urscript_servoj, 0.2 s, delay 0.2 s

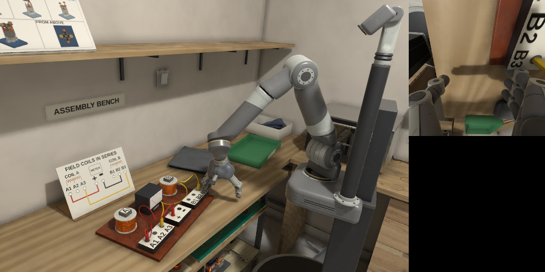R joints -56 25 -21 120 -26 56 28, 427 182 48, 2 -35 -94, 100 2 2, 122, tips 0 -74 176, 30 69 179, 0 72 178, -30 72 178. Torso joints 657. Base. Camera -45 1245 743, 45 -82 -36, -87 -50 5
servoj([-0.9796, 0.4400, -0.3688, 2.0931, -0.4544, 0.9790, 0.4938])
rq_move(50)
set_thumb([0.000, -0.074, 0.176])
set_index([0.030, 0.069, 0.179])
set_middle([0.000, 0.072, 0.178])
set_ring([-0.030, 0.072, 0.178])
set_torso([0.657])
set_base([0.000, 0.000, 0.0000])

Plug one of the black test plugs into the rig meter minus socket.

servoj([-0.9771, 0.4505, -0.3553, 2.0760, -0.4580, 0.9840, 0.4580])
set_index([0.030, 0.081, 0.176])
set_base([0.000, 0.000, -0.0001])
